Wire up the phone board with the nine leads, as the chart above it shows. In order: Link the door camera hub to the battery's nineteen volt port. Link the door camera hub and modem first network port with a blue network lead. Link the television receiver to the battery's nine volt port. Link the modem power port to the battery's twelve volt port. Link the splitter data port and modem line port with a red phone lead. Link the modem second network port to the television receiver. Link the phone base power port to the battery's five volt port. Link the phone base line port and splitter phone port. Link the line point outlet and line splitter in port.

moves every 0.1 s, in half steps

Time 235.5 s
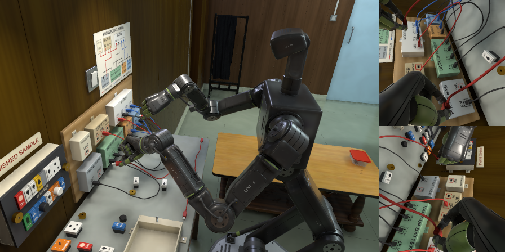C527 R457627518436569534453499412002t515534624i516558625m507545563r489543556l478542551e536640568 L444648461429569490515502401002t514465625i516442626m507455562r490457556l478458551e531655407

R430494448498464501500e473448494 L450532546500538500500
R427512459498466501500 L455548549500534500500
R428524467498468501500 L460564551502530499500
R435530475498474501500 L465570547503526501500
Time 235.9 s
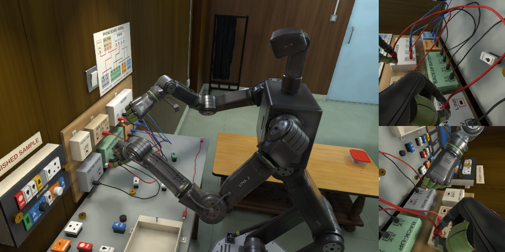C527 R441630509430569518475499403002t515534624i516557625m507545563r489543556l478542551e531631564 L434660472429570508491503400002t514465625i516442626m507455562r490457556l478458551e526652413

R446530484498480501500 L471570539501518502500
R460526494499488503500 L477564531500512500500
R473518503 L482556521
R484512503498498501500t502511497i502490497m500501499 L487542513
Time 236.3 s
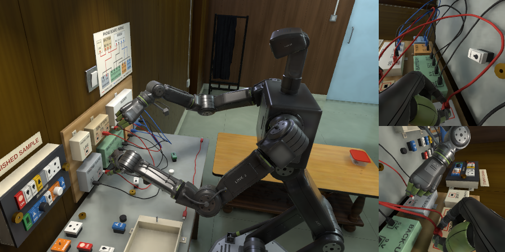C527 R433635507428569512482499402002t515534624i516557625m507545563r489543556l478542551e529629559 L429672478430570514483503401002t514465625i516442626m507455562r490457556l478458551e524653420

R492506503t501507498i501494498 L492528509
R497504503t501505499i501495499m500500501l500500501 L497516505
Rr500500501
Rm500499502 L503498501
